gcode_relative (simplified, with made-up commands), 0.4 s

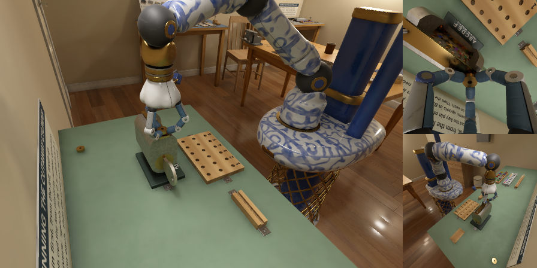R 597 -9 174, -1 0 -100, -18 98 0, 19, tips 0 -18 132, 16 9 132, -13 9 131. Base. Camera 767 443 514, -44 -69 -58, -87 49 7

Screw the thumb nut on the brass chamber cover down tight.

G91 G1 X-0.2 Y-1.3 Z0.0 A-0.2 B0.0 C-51.2 S4.7
